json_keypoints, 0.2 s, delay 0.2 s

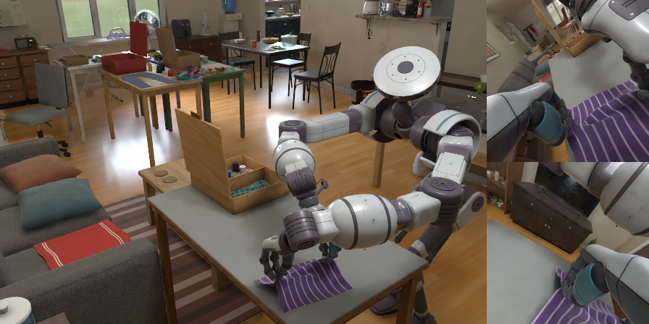R 745 335 82, 0 0 -100, -10 99 0, 0, tips 21 54 151, 30 66 154, 7 66 153. L 931 353 82, 1 0 -100, -20 98 0, 0, tips 21 -54 150, 30 -67 153, 6 -67 153. Base. Camera 1440 1294 915, -36 -84 -40, -91 41 -3
{"right": {"points": [745.3, 334.1, 202.0, 746.0, 324.6, 82.0, 743.9, 344.4, 82.0], "thumb": [21.1, 53.8, 150.5], "index": [30.5, 65.6, 153.5], "middle": [6.6, 65.6, 152.8]}, "left": {"points": [930.0, 353.3, 202.4, 928.6, 362.9, 82.4, 932.6, 343.3, 82.4], "thumb": [21.4, -54.5, 149.7], "index": [29.8, -67.2, 153.2], "middle": [5.7, -67.2, 152.6]}, "base": [0.0, 0.0, 0.000]}

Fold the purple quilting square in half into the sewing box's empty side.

{"right": {"points": [745.5, 325.1, 221.0, 746.6, 315.6, 101.0, 743.7, 335.4, 101.1], "thumb": [23.7, 64.2, 146.7], "index": [29.6, 55.9, 149.5], "middle": [6.6, 64.0, 152.0]}, "left": {"points": [930.2, 352.3, 222.3, 928.5, 362.7, 102.4, 932.5, 343.1, 102.3], "thumb": [22.8, -62.2, 146.9], "index": [29.3, -59.9, 150.4], "middle": [5.9, -64.9, 151.6]}}
